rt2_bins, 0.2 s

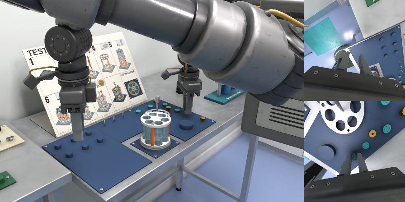R 424 -162 13, 0 0 -100, 74 -67 0, 20. L 452 330 145, 0 0 -100, 67 -74 0, 29. Base. Camera -13 726 492, 51 -76 -42, -83 -56 1

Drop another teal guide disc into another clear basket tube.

0 126 140 150 128 128 134 218 128 128 128 128 128 128 189 128 128 128
